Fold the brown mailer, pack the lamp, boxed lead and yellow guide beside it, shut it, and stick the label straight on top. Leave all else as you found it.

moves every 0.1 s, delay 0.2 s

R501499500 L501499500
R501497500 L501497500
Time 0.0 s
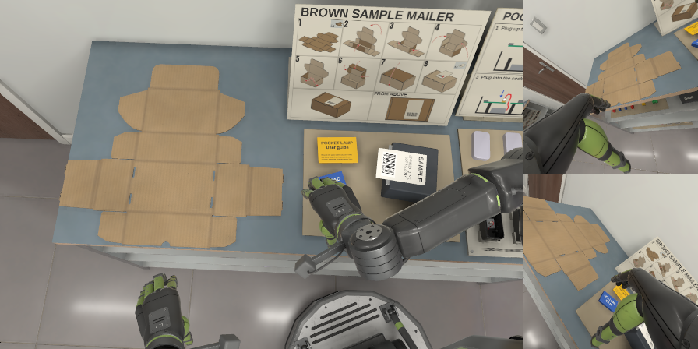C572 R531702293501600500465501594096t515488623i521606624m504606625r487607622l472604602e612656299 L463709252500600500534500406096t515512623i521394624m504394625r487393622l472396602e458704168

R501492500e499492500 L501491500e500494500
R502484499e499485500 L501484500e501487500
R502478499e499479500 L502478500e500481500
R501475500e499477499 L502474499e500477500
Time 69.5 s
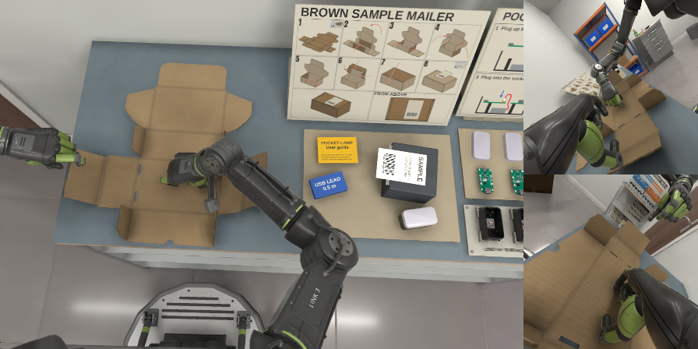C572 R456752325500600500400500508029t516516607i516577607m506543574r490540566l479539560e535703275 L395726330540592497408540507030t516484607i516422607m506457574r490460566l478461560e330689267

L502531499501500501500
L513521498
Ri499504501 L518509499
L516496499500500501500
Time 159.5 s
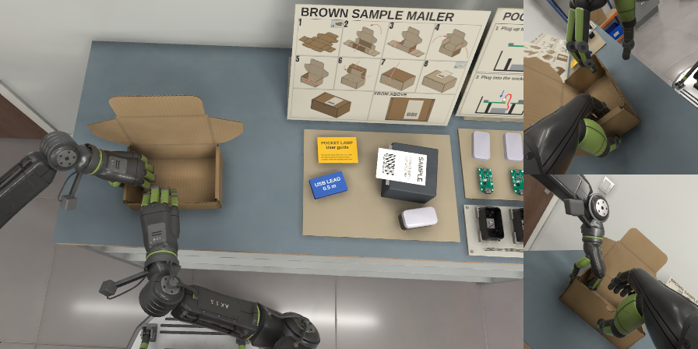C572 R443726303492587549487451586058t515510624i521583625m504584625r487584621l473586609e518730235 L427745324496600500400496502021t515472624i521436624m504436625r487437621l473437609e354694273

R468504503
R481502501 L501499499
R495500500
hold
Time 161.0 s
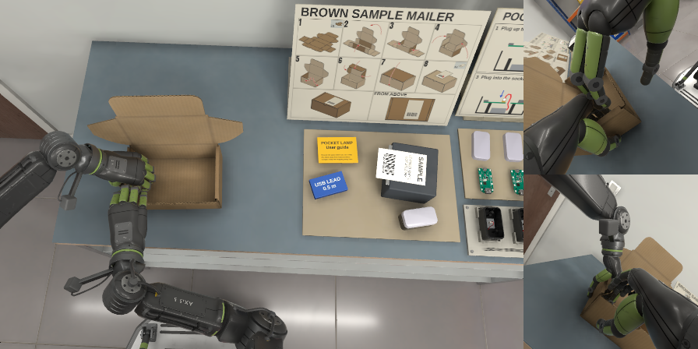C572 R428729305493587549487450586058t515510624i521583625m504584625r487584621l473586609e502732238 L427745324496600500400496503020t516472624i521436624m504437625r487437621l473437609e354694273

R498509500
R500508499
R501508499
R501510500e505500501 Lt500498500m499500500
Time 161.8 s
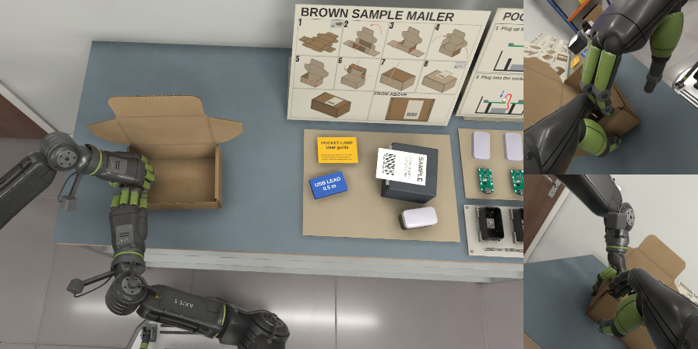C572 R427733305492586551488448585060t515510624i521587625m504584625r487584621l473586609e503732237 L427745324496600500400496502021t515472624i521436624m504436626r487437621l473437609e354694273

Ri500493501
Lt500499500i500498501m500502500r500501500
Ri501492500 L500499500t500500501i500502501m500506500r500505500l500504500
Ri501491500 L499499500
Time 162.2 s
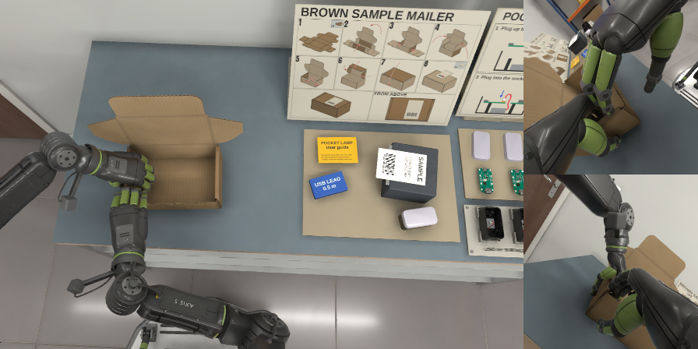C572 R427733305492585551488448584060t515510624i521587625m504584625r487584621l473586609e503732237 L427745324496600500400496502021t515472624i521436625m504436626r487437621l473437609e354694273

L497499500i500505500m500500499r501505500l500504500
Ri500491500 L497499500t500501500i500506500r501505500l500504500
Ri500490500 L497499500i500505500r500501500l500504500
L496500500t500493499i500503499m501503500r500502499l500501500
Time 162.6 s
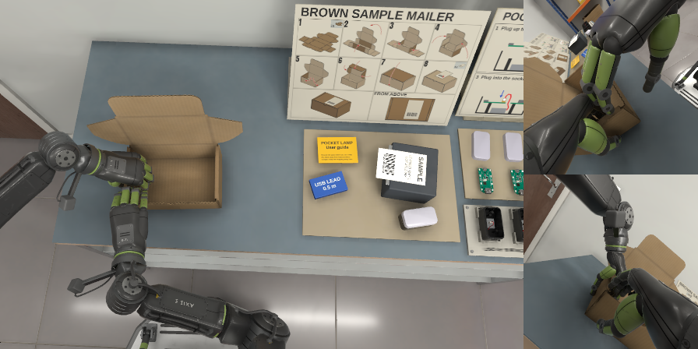C572 R427733306492585551488448584060t515510624i521586625m504584625r487584621l473586609e503732237 L426745324496600500400496503019t515472625i521439626m503439626r487441622l473442609e354694273

Ri500489500 L496500500t501484496i500506497m501506499r500504499
L496500500500499500500t502478493i499510495m500507498r501504498
Ri499488500 Li499511496r501505498l500501500
Li499511496m500507497
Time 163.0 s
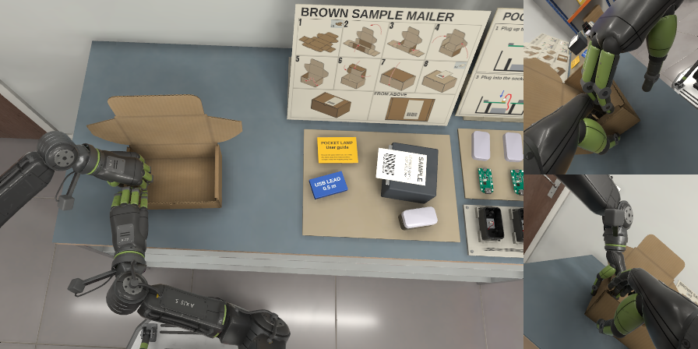C572 R427733306492585551488448584060t515510624i522586625m504584625r487584621l473586609e503732237 L426745324496600500400496503013t515467624i521439626m504440625r487441622l473443609e353694273

Ri500488500 Lr500502499
hold
Ri500488500
Li500509497m501505498
Ri500487499
L502498500
hold
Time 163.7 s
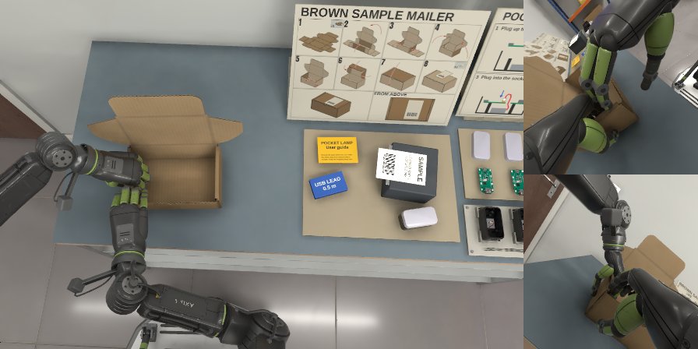C572 R427733306492585552488448584059t515510624i521585626m504584625r487584621l473586609e503732237 L425745324497600500400497502005t515463623i521443624m504443624r488443621l473444609e352694273

hold
R501509498i501487499 Lt501485495i500507498
R501511498
R500513498i501486500
R500514498
hold
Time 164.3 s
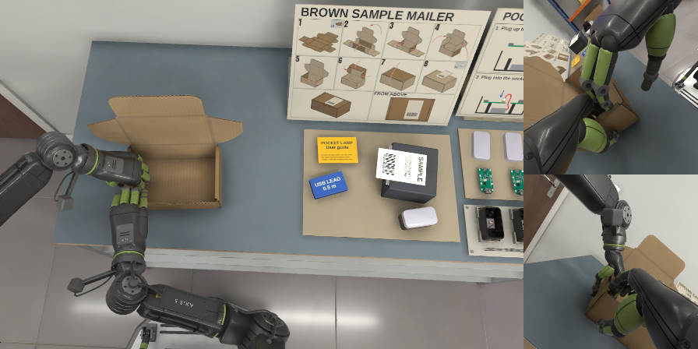C572 R427733306492585552488447584059t515510624i521585625m504584625r487584621l473586609e503732237 L425745324496600500400496502005t516463623i521444625m505443624r488443621l473444609e353694273

Ri501483499
hold
Ri500482499
Ri500482499
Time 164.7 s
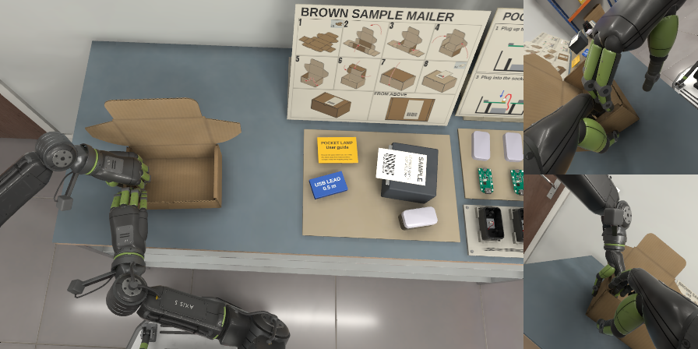C572 R427733306491585553488447584060t515510624i521586625m504584625r487584621l473586609e503732236 L425745324496600500400496502005t515464623i521444625m505444624r488444621l473444609e353694273

Ri500481499
R502510499
R501495498i500480499
R504480497
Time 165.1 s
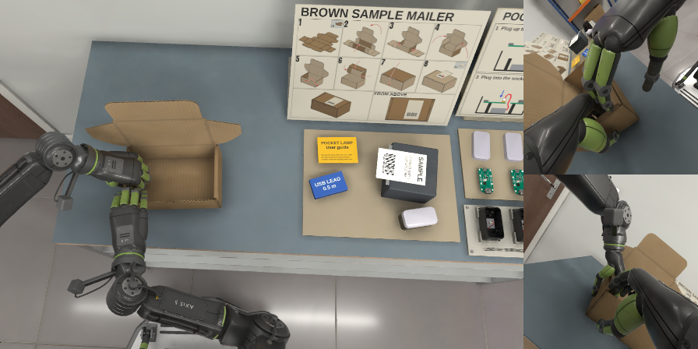C572 R427733306491584553488446584060t515510624i521586625m504584625r487584621l473586609e503732236 L425745324496600500400496502005t515464623i521444625m505444624r488444621l473444609e353694273

R521479494
R540485492499499500500i500505500e534497498 Lm500507498
R549490493498497499500i500514501e547494497
R549489496497493498500i500514501e551488499
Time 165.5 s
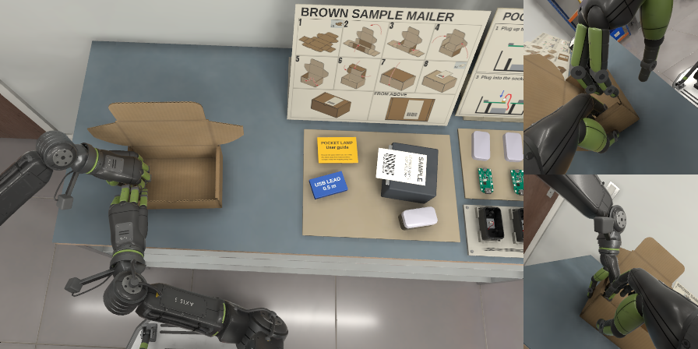C572 R431728305493586550487450586050t515510624i521567624m504584625r487584621l473586609e504732237 L425745324497600500400497502005t516463623i521444625m505443624r488443621l473444609e353694273

R545488501495486495500i500509500e558478507
R543486505493480493500i500504500e564465513
R542484507491478493500e565454513
R542484507491477493500
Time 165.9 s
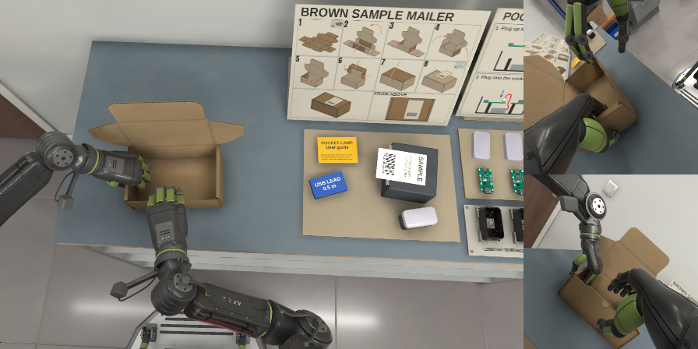C572 R452723303491589545475454585057t515510624i521582625m504584625r487584621l473586609e527726237 L426745324497600500400497502005t516463623i521444625m505444625r488444621l473444609e353694273

R541485508491476493500
R540486510490476493500
R539488513490477493500
R539489515491477493500
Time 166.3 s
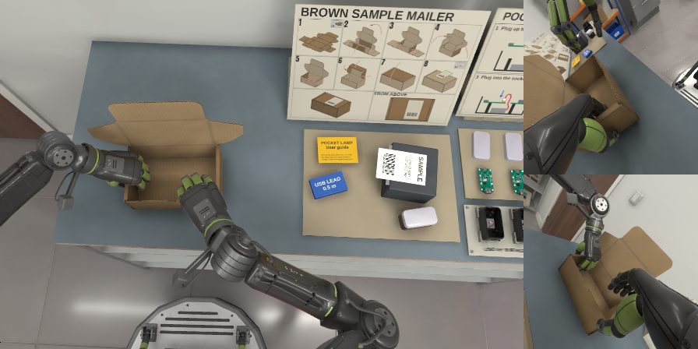C572 R470718306489595529441470575058t515510624i521583625m504584625r487584621l473586609e554704241 L426745324497600500400497502005t516463623i521444625m505444625r488444621l473444609e353694273

R538491516491477493500
R537492515491477493500 Lt500485495m500507496
R535492515491477493500
R531492514492478493500
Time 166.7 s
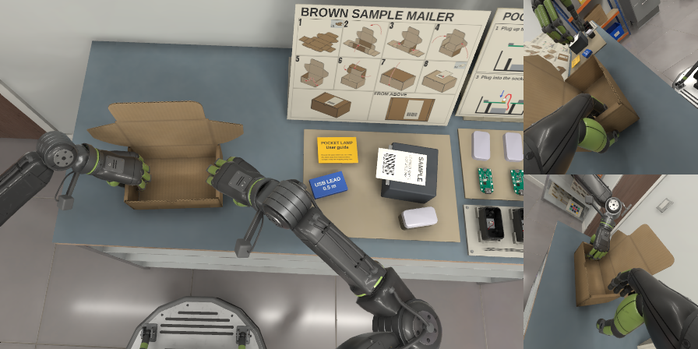C572 R488714311493599512416488553058t515510624i521583625m504584625r487584621l473586609e563687243 L426745324496600500400496502005t516463623i521444625m505444625r488444621l473444609e353694273

R518495507495486496500
R505497501
R500498498500499499500
hold
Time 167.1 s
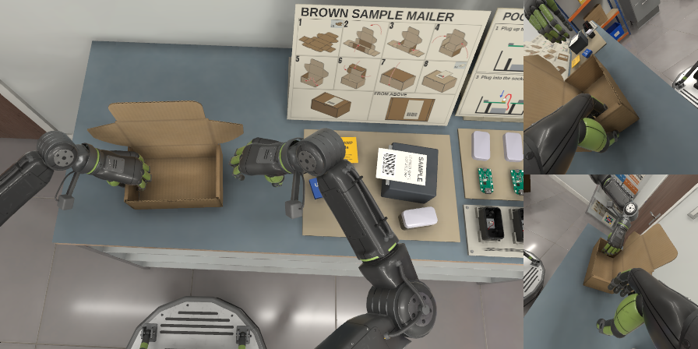C572 R501711317499600500404499526058t515510624i521583625m504584625r487584621l473586609e560683251 L426745324496600500400496502005t515463623i521444625m504444625r488444621l473444609e353694273

R499500499
hold
hold
R498499499
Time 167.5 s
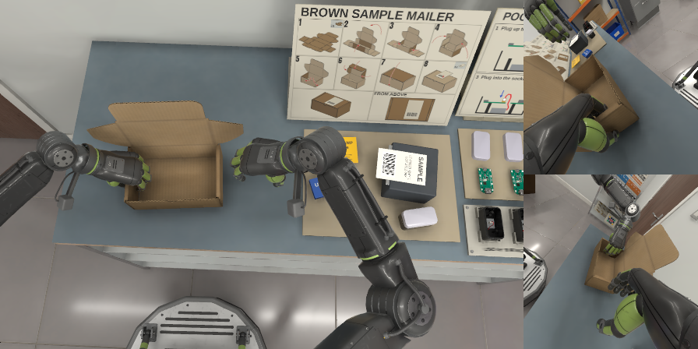C572 R501711317500600500403500525058t515510624i521583625m504584625r487584621l473586609e560683251 L426745324496600500400496502005t515463623i521444625m504444625r488444621l473444609e352694273

hold
hold
R499499499
hold
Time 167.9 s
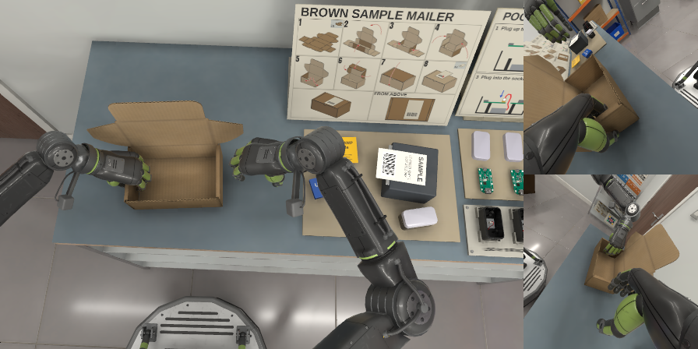C572 R500711317500600500403500525058t515510624i521583625m504584625r487584621l473586609e560683251 L426745324496600500400496502005t515463623i521444625m504444625r488444621l473444609e352694273

hold
Lt500492498i500503499m500504498
Lt500501500i500501500m500501500r500501500
Lt500502500i500498500m500498500r500498500l500498500
Lt500504500i500496500m500496500r500495500l500495500
Lt500509500i500490500m500490500r500490500l500487500
Lt500510500i500491500m500490500r500490501
Lt500506500l500491500
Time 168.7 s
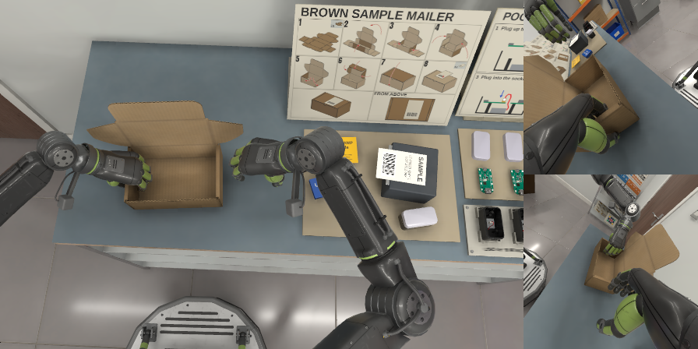C572 R500711317500600500403500525058t515510624i521583625m504584625r487584621l473586609e560683251 L426745324496600500400496502012t515467624i521440625m504441625r488440621l473440609e353694273

hold
hold
Lr500499500
hold
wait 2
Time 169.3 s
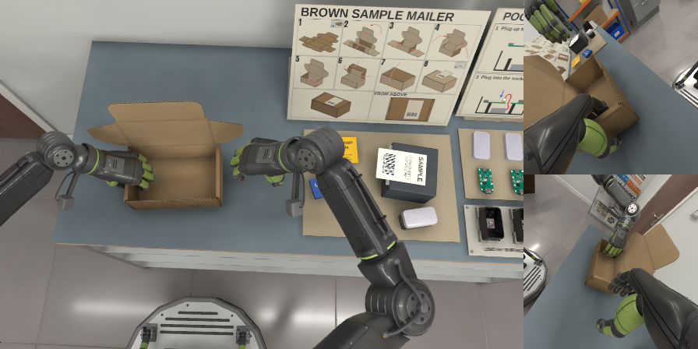C572 R500711317500600500403500525058t515510624i521583625m504584625r487584621l473586609e560683251 L426745324496600500400496502028t515475624i521432625m504432625r488431622l473429609e352694273

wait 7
L498499498
hold
L499499499
hold
hold
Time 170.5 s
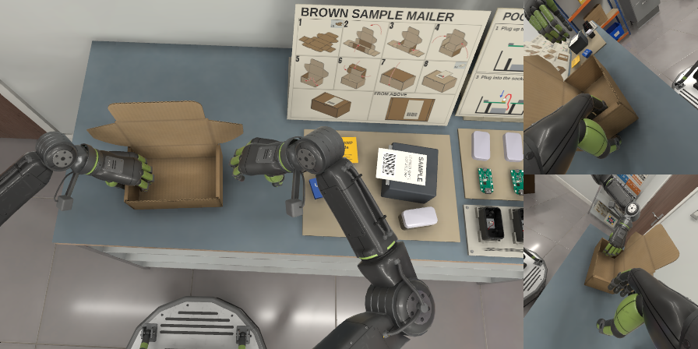C572 R500711317500600500403500525058t515510624i521583625m504584625r487584621l473586609e560683251 L425745324496600500400496502028t515475624i521432625m504432625r488431622l473429609e352694272

R521500493502508501500t500497500i500503500m500503500r500503500l500502500 L500485499
R542501487503515502500 L500471499
R550500484503517503500m500502500 L500461498
R549501484503518503500 L499456498
R548501485504518503500 L494457499499499500500e493480505
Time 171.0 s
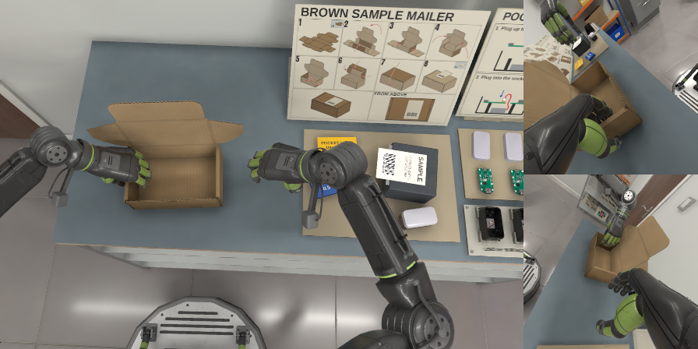C572 R512712314498600503408497539063t515508624i521586625m504586625r487586621l473589609e566682242 L425737324496600500400496502028t515475624i521432625m504432625r488431622l473429609e351692273

R548501486503518502500 L487462499498496499500
R548501486503517502500 L476471498496491498500
R547501486503517502500 L467480497494486497500
R547502487503517502500 L463485497493484497500
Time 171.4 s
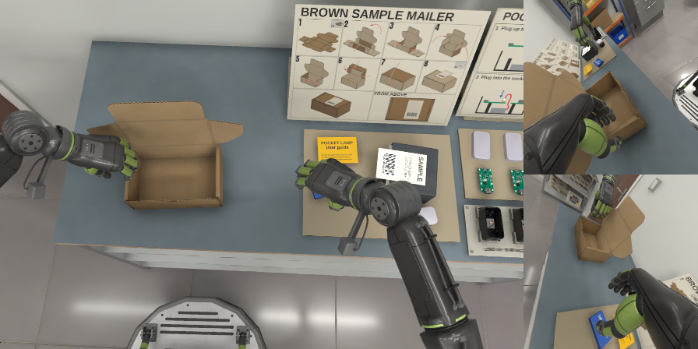C572 R534713307495600508423491563064t515508624i521586625m504586625r487587621l473588609e576672221 L422719323497600498400497497028t515475624i521432625m504432625r488431622l473429609e348684275

R548504488503518503500 L461487497493485497500
R549506489504518503500 L461487497493485498500
R549507490504517502500 L464488497494485498500
R549507490503517502500 L478492497496491498500
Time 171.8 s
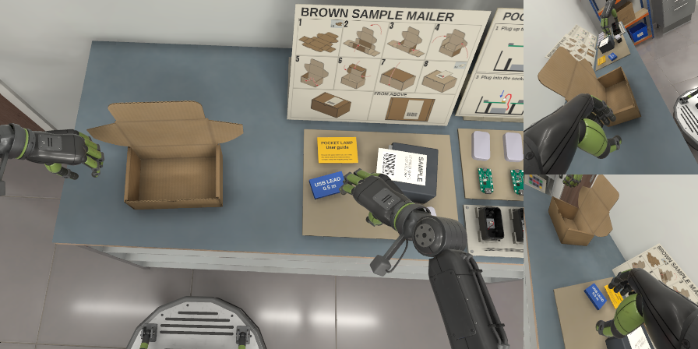C572 R555715302494599514443485581064t515508624i521586625m504586625r487587621l473588609e578653206 L406713322503599488403500474028t515475624i521432625m504432625r488431622l473429609e337681267

R548509490503517502500
R547513492503517502500
R545517494503518502500 L500499500
R537523497503517502500e502516499
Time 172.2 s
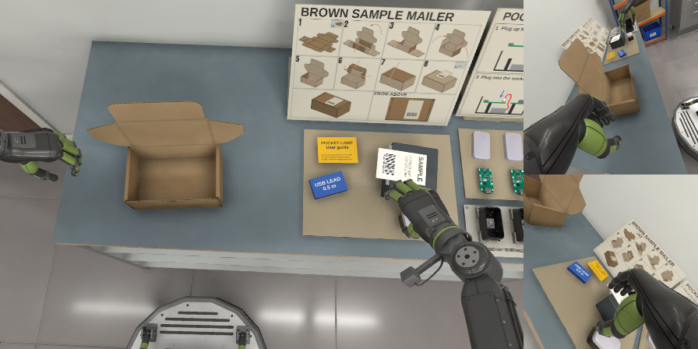C572 R577719299495598521467479592064t515508624i521586625m504586625r487587621l473588609e577647200 L398710321507598484407500464028t515475624i521432625m504432625r488431622l473429609e331679262

R527525499502516502500e502518501
R513515501502510501500e501511501
R503504500
hold
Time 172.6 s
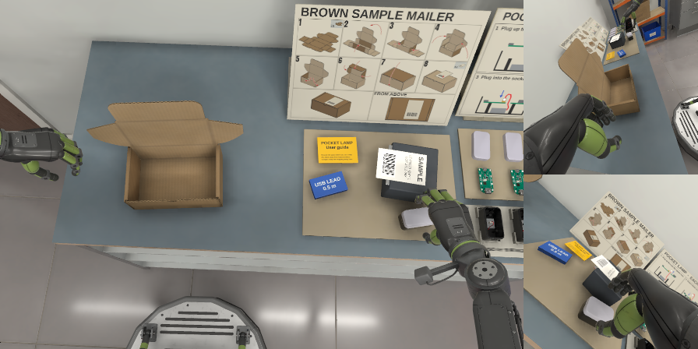C572 R593729298497597525491475596064t515508624i521586625m504586625r487587621l473588609e577652200 L398710321506598484407500464028t515475624i521432625m504432625r488431622l473429609e331679262

hold
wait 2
R499498499
R498497499
hold
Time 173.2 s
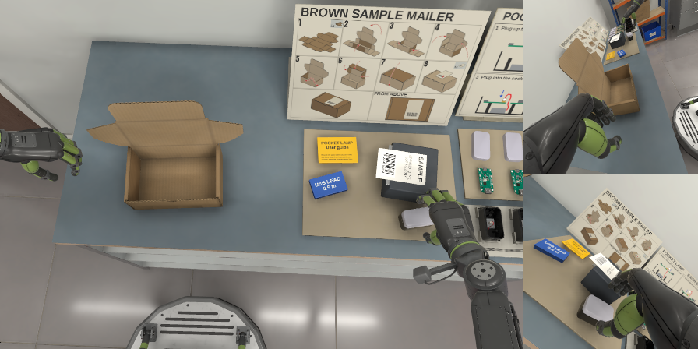C572 R593730299498597526492474596064t515508624i521586625m504586625r487587621l473588609e577653200 L398710321506598484407500464028t515475624i521432625m504432625r488431622l473429609e331679262

hold
hold
R495509500501501500500
R492518501501502500500
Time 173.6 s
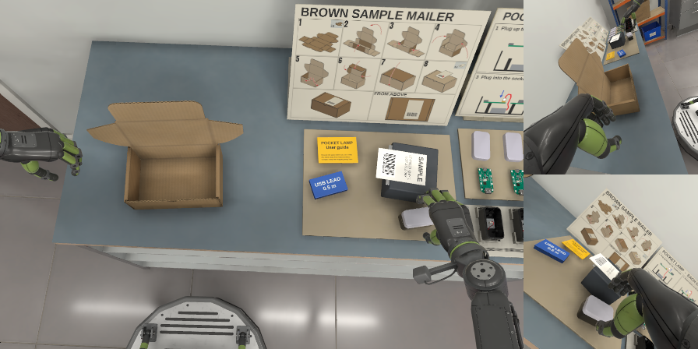C572 R593729299498597526492474596064t515508624i521586625m504586625r487587621l473588609e577653200 L398710321506598484407500464028t515475624i521432625m504432625r488431622l473429609e331679262

R493518502
R496516500501501500500
R498513499
R498510500
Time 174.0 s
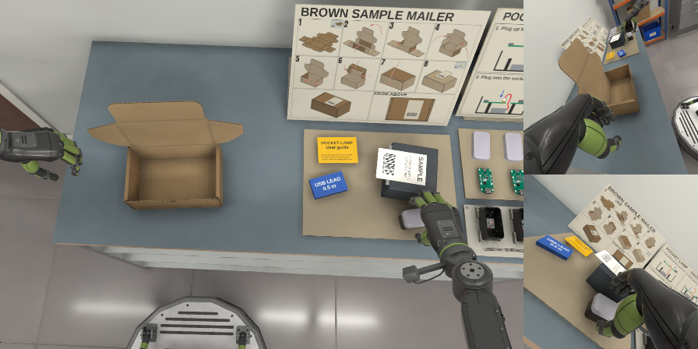C572 R590737299498596527493473596064t515508624i521586625m504586625r487587621l473588609e578656202 L398710322506598484407500464028t515475624i521432625m504432625r488431622l473429609e331679262

R498510499
R499509499
R499509499
R498507499
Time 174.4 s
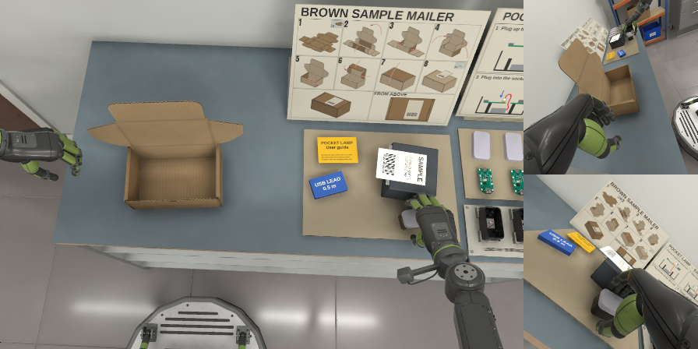C572 R590742299498596527494473596064t515508624i521586625m504586625r487587621l473588609e578660202 L398710321506598484407500464028t515475624i521432625m504432625r488431622l473429609e331679262

R499503499
hold
R499499499
hold
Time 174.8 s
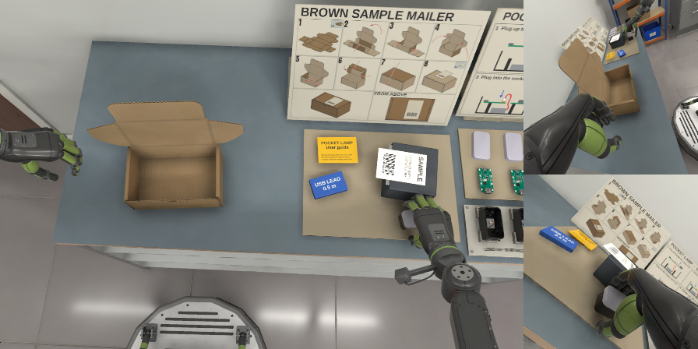C572 R590744299499596527494473596064t515508624i521586625m504586625r487587621l473588609e578664202 L398710321506598484407500464028t515475624i521432625m504432625r488431622l473429609e331679262

hold
Rt500505500i500495500m500495500r500495500l500497500
hold
Rt500505500i500495500m500495500r500495500l500497499
Rt500504500i500495500m500495500r500495500l499497499
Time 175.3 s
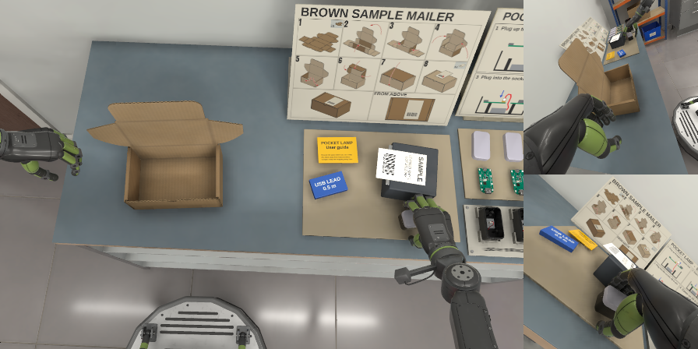C572 R590744300499596527494473596062t515508624i521585625m504585625r487586621l473587610e578664202 L398710321506598484407500464028t515475624i521432625m504432625r488431622l473429609e331679262

Rt500504500i500495500m500495500r500495500l499496500
Rt500504500i500495500m500495500r500495500l500494500
Rt500504500i500495500m500495500r500495500l500494500
Rt500504500i500495500m500495500r500495500l500495500
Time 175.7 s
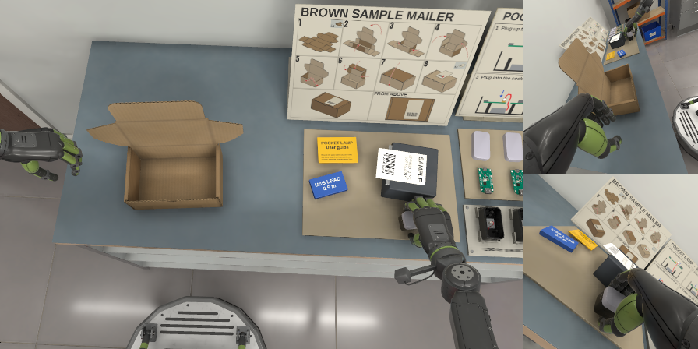C572 R590744300499596527494473596049t515514624i521578625m504578625r487579621l472582609e578664202 L398710321506598484407500464028t515475624i521432625m504432625r488431622l473429609e331679262

Rt500504500i500495500m500495500r500495500l500494500
Rt499500500i500499500m499500500r500494500l500494500
Rt500508499i500497499m500500499r501500500l500499500
Rt501517497i500493498m500498499r501499500l501500500
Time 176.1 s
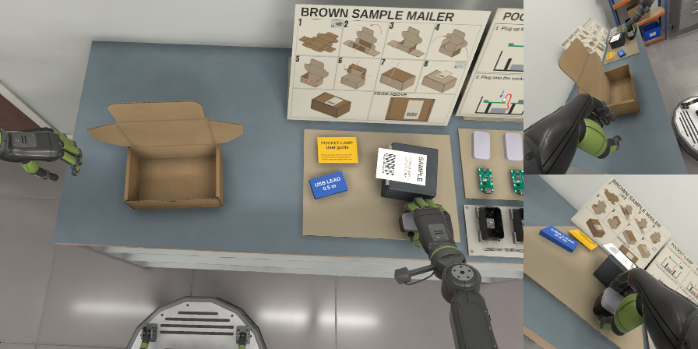C572 R590744300499596527494472596041t515517625i521573626m504573625r487573621l472575609e578664202 L398710321506598484407500464028t515475624i521432625m504432625r488431622l473429609e331679262

Rt501524495i500490498m500495499r500498500l501499500
Rt501522495l501499500
Rt500522495i500487498m500494499r500497499l500499500
Rr500497499
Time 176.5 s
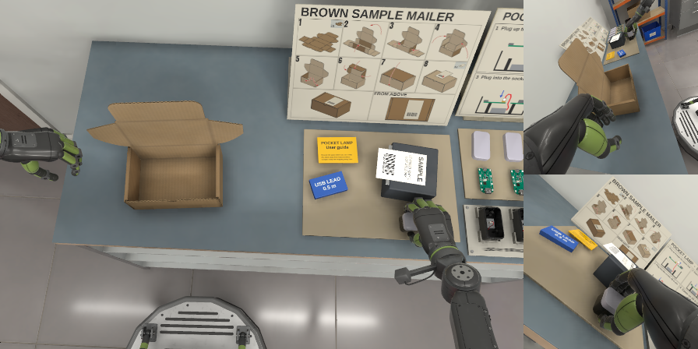C572 R590744299499596527494473596039t516519624i521573625m504573625r488572622l472574609e578664203 L398710321506598484407500464028t515475624i521432625m504432625r488431622l473429609e331679262

hold
hold
R498486497500498501500
R497471496500495501500
R496458495500491500500
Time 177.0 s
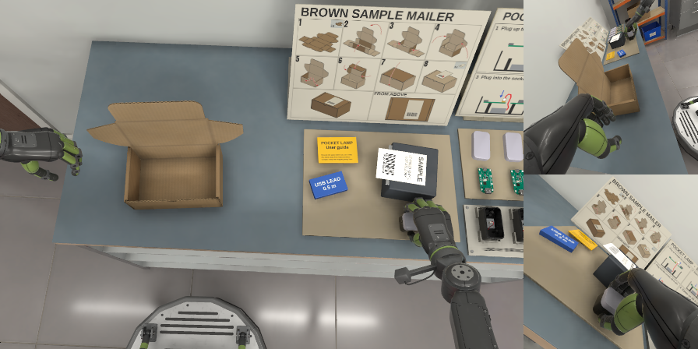C572 R590744299498596527493473596038t516519624i521572626m504572625r487572622l472574609e578664203 L398710322506598484407500464028t515475624i521432625m504432625r488431622l473429609e331679262

R492451496500486499500
R485455497499483499500
R475465501499482500500
R464477506500481500500
